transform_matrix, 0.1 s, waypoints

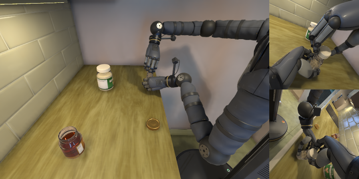R 523 117 124, 18 9 -98, -70 71 -6, 34, tips 15 20 124, 21 70 125, 4 69 125, -13 63 122, -27 65 109. L 529 121 45, 74 -43 -52, -50 -87 0, 37, tips 16 -20 124, 21 -71 125, 4 -72 125, -12 -69 121, -28 -67 109. Camera 113 664 450, 58 -58 -57, -70 -71 1
right matrix: -0.689 -0.704 0.176 0.523 -0.700 0.708 0.091 0.117 -0.189 -0.060 -0.980 0.124; gripper: 0.034; thumb: 0.015 0.020 0.124; index: 0.021 0.070 0.125; middle: 0.004 0.069 0.125; ring: -0.013 0.063 0.122; little: -0.027 0.065 0.109
left matrix: 0.448 -0.501 0.741 0.529 -0.260 -0.866 -0.428 0.121 0.855 -0.001 -0.518 0.045; gripper: 0.037; thumb: 0.016 -0.020 0.124; index: 0.021 -0.071 0.125; middle: 0.004 -0.072 0.125; ring: -0.012 -0.069 0.121; little: -0.028 -0.067 0.109

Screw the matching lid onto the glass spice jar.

right matrix: -0.687 -0.703 0.184 0.524 -0.699 0.708 0.096 0.118 -0.198 -0.063 -0.978 0.116; gripper: 0.018; thumb: 0.016 0.036 0.121; index: 0.020 0.062 0.123; middle: 0.005 0.066 0.124; ring: -0.013 0.064 0.122; little: -0.028 0.066 0.109
left matrix: 0.451 -0.501 0.739 0.528 -0.259 -0.866 -0.428 0.121 0.854 0.002 -0.520 0.044; gripper: 0.022; thumb: 0.015 -0.030 0.122; index: 0.021 -0.067 0.124; middle: 0.004 -0.068 0.124; ring: -0.012 -0.068 0.121; little: -0.028 -0.068 0.109
